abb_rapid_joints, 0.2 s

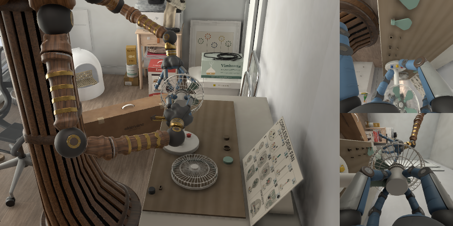R joints 78 38 -112 97 131 -57 -55, 524 -7 1057, 0 100 -1, 71 0 71, 50, tips 0 -33 178, 35 1 178, 0 36 177, -35 1 177. L joints 96 71 -121 118 81 -53 -105, 464 340 961, 14 -48 -86, 62 72 -30, 26, tips 0 23 179, 146 0 158, 0 -23 179, -146 0 158. Torso joints 534. Base. Camera 624 -1470 1886, -9 85 -52, 99 10 0
T_ROB_R: MoveAbsJ [78.4,38.4,-112.3,96.9,130.5,-56.9,-54.8], vmax, fine, tool0;
T_ROB_R: g_MoveTo 49.9;
T_ROB_R: Set_thumb [0.0,-33.0,177.5];
T_ROB_R: Set_index [34.9,0.8,177.9];
T_ROB_R: Set_middle [-0.1,36.5,177.3];
T_ROB_R: Set_ring [-34.5,0.7,177.2];
T_ROB_L: MoveAbsJ [95.5,70.5,-121.2,118.1,81.4,-53.0,-105.2], vmax, fine, tool0;
T_ROB_L: g_MoveTo 25.9;
T_ROB_L: Set_thumb [0.0,22.6,178.9];
T_ROB_L: Set_index [145.9,0.2,157.6];
T_ROB_L: Set_middle [-0.3,-22.9,178.6];
T_ROB_L: Set_ring [-145.8,0.0,157.8];
Set_torso [533.7];
Set_base [0.0,0.0,0.0];

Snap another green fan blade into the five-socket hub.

T_ROB_R: MoveAbsJ [78.4,38.5,-112.3,96.9,130.6,-56.9,-54.7], vmax, fine, tool0;
T_ROB_R: g_MoveTo 34.9;
T_ROB_R: Set_thumb [0.0,-0.4,158.0];
T_ROB_R: Set_index [-11.8,0.3,147.2];
T_ROB_R: Set_middle [0.3,-7.0,150.0];
T_ROB_R: Set_ring [9.9,0.3,148.9];
T_ROB_L: MoveAbsJ [94.6,67.9,-121.3,118.9,66.7,-61.8,-82.2], vmax, fine, tool0;
T_ROB_L: g_MoveTo 25.7;
T_ROB_L: Set_thumb [0.0,21.9,178.1];
T_ROB_L: Set_index [146.3,0.2,157.8];
T_ROB_L: Set_middle [0.3,-23.4,178.7];
T_ROB_L: Set_ring [-145.1,0.0,157.8];
